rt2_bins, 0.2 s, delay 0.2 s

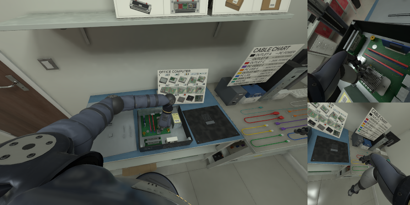R 411 -410 374, 0 0 -100, 100 0 0, 96, tips 15 -12 123, 21 106 124, 4 106 125, -13 107 122, -28 104 102. L 477 101 63, 22 0 -98, 97 5 22, 11, tips 17 -33 124, 23 -59 125, 6 -59 124, -10 -41 58, -21 -40 53. Base. Camera 123 28 727, 60 24 -76, 37 -93 0

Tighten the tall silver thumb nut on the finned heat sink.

0 128 128 128 128 128 128 0 128 128 128 128 128 128 128 128 128 128 128 128 128 128 128 129 128 128 132 137 63 255 127 132 130 128 126 129 128 126 129 128 128 128 128 128 128 128 128 128
